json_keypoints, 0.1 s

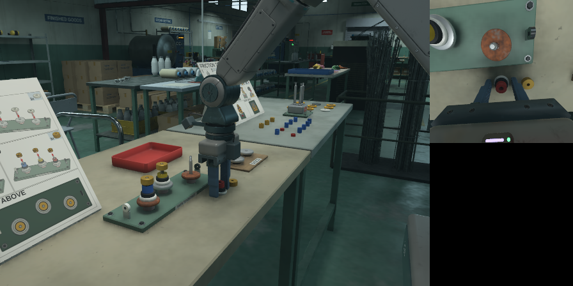R 551 -106 13, -1 1 -100, -2 -100 -1, 44. Base. Camera 232 543 326, 44 -86 -27, -89 -46 0
{"arm": {"points": [552.0, -106.9, 133.4, 551.8, -74.4, 13.6, 550.5, -137.9, 13.3]}, "base": [0.0, 0.0, 0.000]}

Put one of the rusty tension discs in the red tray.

{"arm": {"points": [551.5, -106.9, 156.1, 551.9, -74.4, 36.3, 550.5, -137.9, 35.9]}}
